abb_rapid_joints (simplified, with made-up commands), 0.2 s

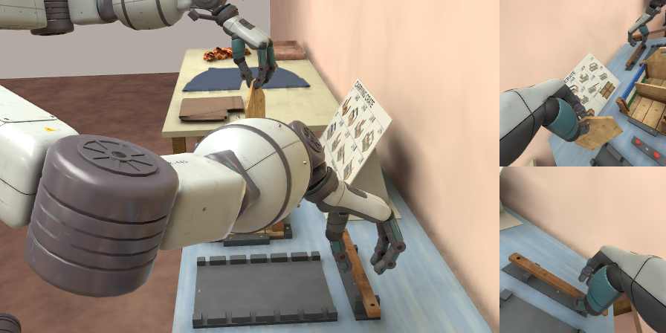R joints 95 54 -85 103 32 -65 78, 790 -283 81, 5 -2 -100, 97 -25 6, 34, tips 22 31 153, 30 85 155, 5 85 154. L joints 95 62 -63 94 88 -57 -16, 801 343 260, 6 -2 -100, -74 67 -6, 1, tips 21 -47 153, 29 -69 154, 6 -68 154. Torso joints 408. Base. Camera 353 -1053 623, 27 88 -38, 95 -30 -3
T_ROB_R: MoveAbsJ [95.0,54.3,-85.5,103.4,32.1,-65.4,78.1], v10, fine, tool0;
T_ROB_R: g_MoveTo 33.7;
T_ROB_R: Set_thumb [21.6,31.0,153.1];
T_ROB_R: Set_index [29.9,85.0,154.8];
T_ROB_R: Set_middle [5.4,85.2,154.3];
T_ROB_L: MoveAbsJ [95.3,62.3,-62.6,94.2,88.3,-57.0,-16.0], v10, fine, tool0;
T_ROB_L: g_MoveTo 1.4;
T_ROB_L: Set_thumb [21.5,-46.7,152.7];
T_ROB_L: Set_index [29.3,-68.6,154.1];
T_ROB_L: Set_middle [6.2,-68.3,154.1];
Set_torso [407.6];
Set_base [0.0,0.0,0.0];

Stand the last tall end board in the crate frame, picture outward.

T_ROB_R: g_MoveTo 33.8;
T_ROB_R: Set_thumb [21.5,31.1,153.1];
T_ROB_R: Set_index [29.9,84.3,154.8];
T_ROB_L: MoveAbsJ [95.6,61.3,-61.2,94.0,94.5,-60.8,-25.8], v150, fine, tool0;
T_ROB_L: g_MoveTo 0.0;
T_ROB_L: Set_thumb [23.2,-62.1,147.5];
T_ROB_L: Set_index [29.0,-59.8,150.9];
T_ROB_L: Set_middle [6.5,-63.3,152.0];
